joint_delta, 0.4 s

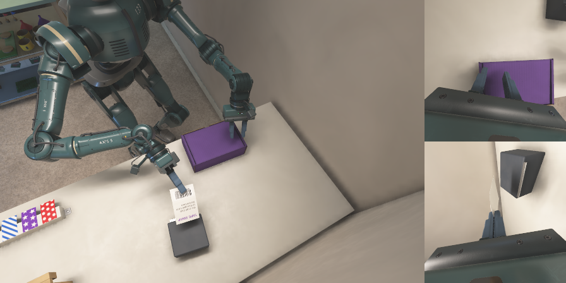R joints 59 54 -63 108 14 -68 -18, 618 -299 193, 88 -21 -43, -42 11 -90, 0. L joints 62 1 -37 62 41 -89 -9, 632 8 142, 30 -30 -90, -70 -71 1, 34. Torso joints 319. Base. Camera 803 -434 915, -26 40 -88, 79 61 4

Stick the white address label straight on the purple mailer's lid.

R516391471578480335521499 L499498499498497503504500 B500500500
